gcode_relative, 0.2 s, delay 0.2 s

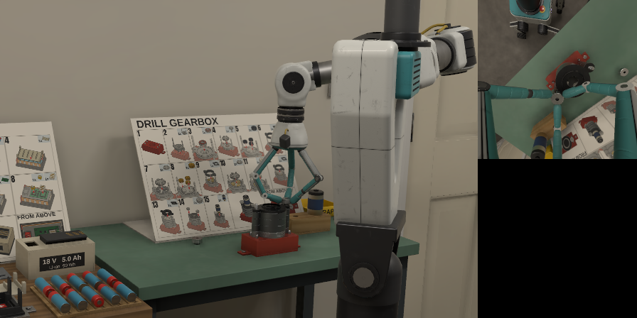R 252 -443 85, 0 0 -100, 92 -38 0, 22, tips 0 -18 167, 15 9 167, -15 9 167. Base. Camera -153 1188 500, 30 -94 -18, -95 -31 4

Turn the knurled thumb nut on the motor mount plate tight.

G91 G1 X0.3 Y-0.2 Z-0.5 A0.0 B0.1 C-22.4 S4.0
M100 (thumb) 0.0 1.2 0.0
M100 (index) -1.2 -0.5 -0.8
M100 (middle) 1.4 -0.8 -0.6
